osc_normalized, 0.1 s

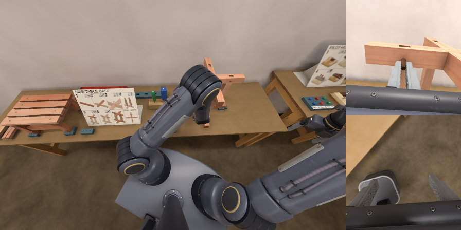R 483 -486 311, 0 0 -100, -21 -98 0, 98. L 574 99 321, 90 43 0, 43 -90 1, 9. Base. Camera 35 25 857, 47 20 -86, 40 -92 0

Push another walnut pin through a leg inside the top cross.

[0.000, 0.000, 0.000, 0.000, 0.000, 0.000, -0.77, 0.013, 0.008, 0.002, 0.000, 0.000, 0.000, 1.00, 0.000, 0.000, 0.000]
